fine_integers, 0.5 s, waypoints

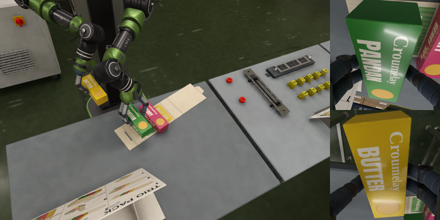R 315 -196 99, 26 4 -97, -16 99 0, 46, tips 0 -32 145, 12 31 146, -12 31 146. L 541 -96 96, 44 -6 -90, -11 99 -12, 46, tips 0 32 145, 12 -32 146, -12 -32 146. Base. Camera 987 -280 857, -46 34 -82, 49 87 8
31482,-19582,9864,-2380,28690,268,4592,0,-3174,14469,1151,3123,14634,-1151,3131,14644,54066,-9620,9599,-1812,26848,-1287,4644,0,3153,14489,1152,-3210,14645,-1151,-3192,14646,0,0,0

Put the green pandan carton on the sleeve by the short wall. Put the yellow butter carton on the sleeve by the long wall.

31941,-19440,9778,-2385,28727,262,3134,0,-2186,14283,1151,2215,14418,-1152,2293,14504,54522,-9491,9378,-1820,26886,-1292,3204,0,2159,14288,1151,-2385,14519,-1151,-2367,14519,-225,-163,97
